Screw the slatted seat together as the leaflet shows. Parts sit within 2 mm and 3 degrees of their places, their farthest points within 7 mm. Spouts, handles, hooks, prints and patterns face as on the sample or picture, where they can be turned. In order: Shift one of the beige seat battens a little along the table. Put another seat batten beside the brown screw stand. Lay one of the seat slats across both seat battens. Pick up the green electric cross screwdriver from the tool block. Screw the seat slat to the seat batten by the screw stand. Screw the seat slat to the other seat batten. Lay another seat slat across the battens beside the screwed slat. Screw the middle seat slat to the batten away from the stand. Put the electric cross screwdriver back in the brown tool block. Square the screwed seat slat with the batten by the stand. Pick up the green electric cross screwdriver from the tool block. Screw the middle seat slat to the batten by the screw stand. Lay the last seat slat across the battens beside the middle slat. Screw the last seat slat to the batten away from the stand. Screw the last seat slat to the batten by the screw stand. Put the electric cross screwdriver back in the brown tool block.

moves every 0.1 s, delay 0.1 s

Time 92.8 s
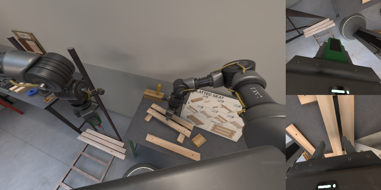C548 R550665343500600500558500582057e600561335 L439613309500600500558500419042e384519298

B500500499
B500500492
B500500477
R501500499 B500500461
B500500448
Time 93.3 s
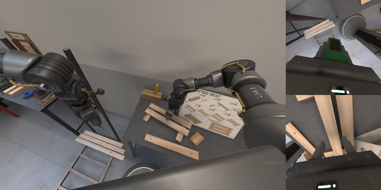C547 R551665343500600500558500582057e599561337 L440613309501600500558500419042e384520296

R504501499 L504498501 B500500438
B500500432
B500500429
L500499499 B500500432
